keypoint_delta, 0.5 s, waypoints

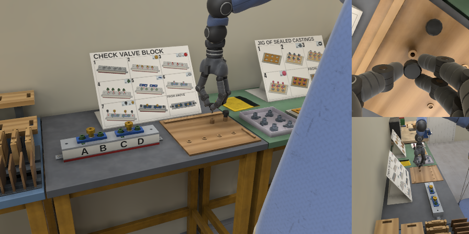R 138 425 1133, 0 100 1, 78 1 -62, 16, tips 0 -20 177, 15 19 178, -15 18 178. Camera 520, 0 39 92, 100 0 0

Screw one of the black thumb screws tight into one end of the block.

R409449453508500480492499518t500506498i500496499m500496498
